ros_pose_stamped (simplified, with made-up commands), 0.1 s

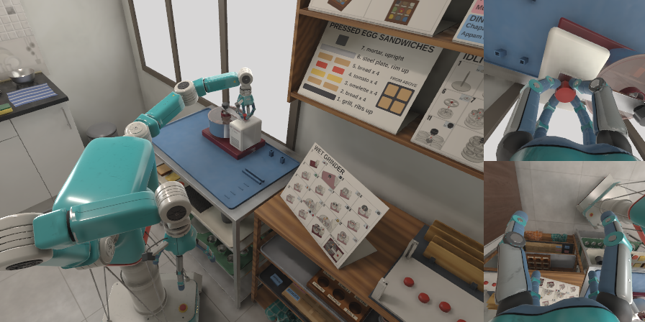R 316 -366 336, 0 0 -100, 0 100 0, 126, tips 0 -73 123, 72 0 123, 0 72 123, -72 0 123. L 528 553 216, 2 0 -100, -97 -25 -2, 23, tips 0 18 122, 17 0 123, 0 -17 122, -19 0 122. Base. Camera 443 -835 1035, 4 78 -63, 100 -5 0
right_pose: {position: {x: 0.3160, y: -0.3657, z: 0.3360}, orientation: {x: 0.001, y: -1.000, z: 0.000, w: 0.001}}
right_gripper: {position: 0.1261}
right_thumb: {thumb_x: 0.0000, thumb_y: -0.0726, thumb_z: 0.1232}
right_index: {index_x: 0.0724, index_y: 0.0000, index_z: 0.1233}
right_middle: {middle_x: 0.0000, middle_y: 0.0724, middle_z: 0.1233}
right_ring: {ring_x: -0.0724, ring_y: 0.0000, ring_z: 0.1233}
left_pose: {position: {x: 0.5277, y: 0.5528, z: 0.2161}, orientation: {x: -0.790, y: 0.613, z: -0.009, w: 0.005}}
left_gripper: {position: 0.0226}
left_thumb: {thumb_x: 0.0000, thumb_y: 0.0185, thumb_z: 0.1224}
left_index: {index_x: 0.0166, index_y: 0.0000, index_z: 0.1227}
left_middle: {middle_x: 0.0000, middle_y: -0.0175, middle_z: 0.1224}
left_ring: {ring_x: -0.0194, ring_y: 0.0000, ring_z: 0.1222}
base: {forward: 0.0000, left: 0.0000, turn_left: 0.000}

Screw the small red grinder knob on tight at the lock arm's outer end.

right_pose: {position: {x: 0.3153, y: -0.3662, z: 0.3360}, orientation: {x: 0.001, y: -1.000, z: 0.000, w: 0.001}}
right_index: {index_x: 0.0723, index_y: 0.0000, index_z: 0.1233}
right_ring: {ring_x: -0.0723, ring_y: 0.0000, ring_z: 0.1233}
left_pose: {position: {x: 0.5262, y: 0.5526, z: 0.2166}, orientation: {x: -0.791, y: 0.612, z: -0.008, w: 0.004}}
left_gripper: {position: 0.0080}
left_thumb: {thumb_x: 0.0000, thumb_y: 0.0105, thumb_z: 0.1184}
left_index: {index_x: 0.0046, index_y: 0.0005, index_z: 0.1162}
left_middle: {middle_x: 0.0000, middle_y: -0.0060, middle_z: 0.1169}
left_ring: {ring_x: -0.0085, ring_y: 0.0005, ring_z: 0.1172}
base: {forward: 0.0001, left: 0.0000, turn_left: 0.000}
